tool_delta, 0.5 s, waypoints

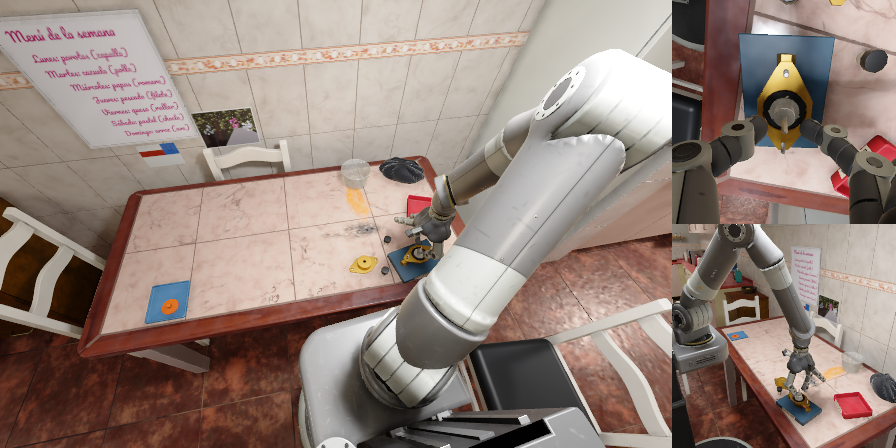R 292 789 467, 0 100 0, -37 0 93, 31, tips 0 -28 176, 30 125 157, 0 26 178, -30 120 161. Base. Camera 902, 0 82 58, 100 0 0

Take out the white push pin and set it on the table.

R501500524500500499492t500504500i500500500m500495500r500504496 B500500500
